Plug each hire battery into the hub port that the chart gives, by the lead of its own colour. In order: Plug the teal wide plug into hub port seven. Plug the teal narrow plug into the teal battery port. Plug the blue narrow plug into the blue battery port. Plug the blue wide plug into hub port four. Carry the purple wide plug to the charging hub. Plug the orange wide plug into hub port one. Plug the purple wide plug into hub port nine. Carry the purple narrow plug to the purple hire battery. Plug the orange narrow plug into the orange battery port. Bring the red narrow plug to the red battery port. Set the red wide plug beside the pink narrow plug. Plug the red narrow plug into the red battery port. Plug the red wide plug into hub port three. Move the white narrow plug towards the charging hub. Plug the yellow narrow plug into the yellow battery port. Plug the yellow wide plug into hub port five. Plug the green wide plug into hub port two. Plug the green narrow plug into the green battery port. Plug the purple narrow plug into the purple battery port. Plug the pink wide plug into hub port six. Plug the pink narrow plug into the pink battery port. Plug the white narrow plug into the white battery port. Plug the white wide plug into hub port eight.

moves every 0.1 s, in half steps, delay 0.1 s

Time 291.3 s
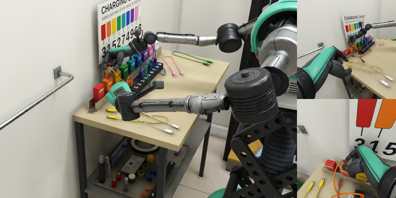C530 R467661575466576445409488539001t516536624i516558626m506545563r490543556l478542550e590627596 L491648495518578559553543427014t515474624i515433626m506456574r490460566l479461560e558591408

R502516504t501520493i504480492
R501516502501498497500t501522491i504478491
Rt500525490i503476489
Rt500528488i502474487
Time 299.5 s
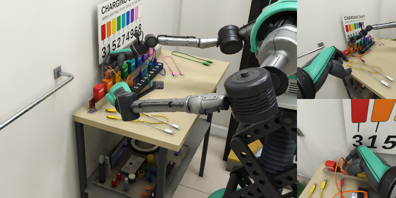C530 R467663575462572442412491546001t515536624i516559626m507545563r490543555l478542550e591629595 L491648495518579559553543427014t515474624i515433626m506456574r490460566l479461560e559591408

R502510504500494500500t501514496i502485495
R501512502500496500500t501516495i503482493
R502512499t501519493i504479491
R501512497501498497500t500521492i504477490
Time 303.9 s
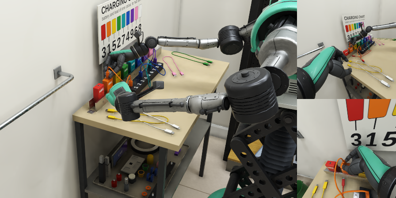C530 R467663575461568438412493547001t515536624i516558626m507545563r490543555l478542550e591629595 L491648495518579559553543427014t515474624i515433626m506456574r490460566l479461560e559591408

R502510499t503523491i504479491
R501510497t502525489i505476489
Rt502526488i505473487
hold
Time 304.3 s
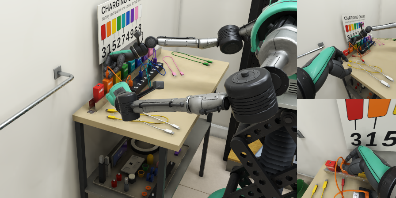C530 R467664575462568437412494546000t517537624i516558626m507545563r490543555l478542550e591629595 L491648495518579559553543427014t515474624i515433626m506456574r490460566l479461560e558591408

Ri505473488
Rt501526489
hold
hold
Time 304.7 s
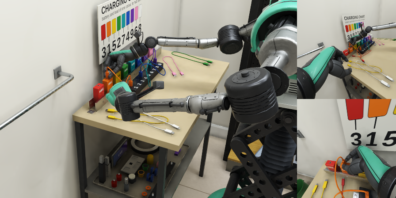C530 R467664575462568437412494546000t517537624i517559626m507545563r490543555l478542550e591629595 L491648495518578559553543427014t515474624i515433626m506456574r490460566l479461560e558591408

R502510499502498499500
R502512499
R502514504
R502514505499498498500
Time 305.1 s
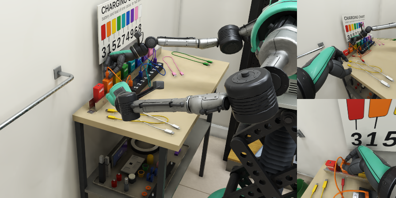C530 R467664575463568437411493545000t516537624i516559626m507545563r490543555l478542550e591629595 L491648495518578559553543427014t515474624i515433626m506456574r490460566l479461560e559591408

R503514501
R502514495
R503514497
R502514499
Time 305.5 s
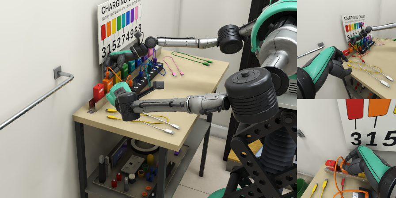C530 R467664575463568437411493545000t516538624i516559626m507545563r490543555l478542550e591629595 L491648495518579559553543427014t515474624i515433626m506456574r490460566l479461560e559591408

R503514501
hold
Rt500524489i504472487
hold
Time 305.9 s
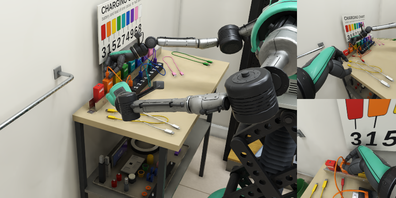C530 R467664575463568437411493545000t516538624i516559626m507545563r490543555l478542550e591629595 L491648495518578559553543427014t515474624i515433626m506456574r490460566l479461560e558591408

R502514499
hold
hold
R501516497t502533483i506462478l501500501
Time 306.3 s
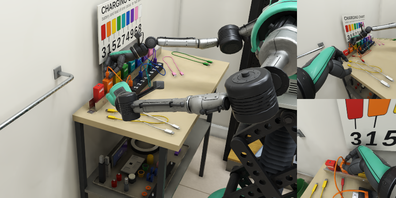C530 R467664575463568437411493545000t516538624i518559626m507545563r490543555l478542550e591629595 L491648495518579559553543427014t515474624i515433626m506456574r490460566l479461560e559591408

Rt502535481i506461476
R503518501i507460476
R502520505t503536480i507461476
R503520503
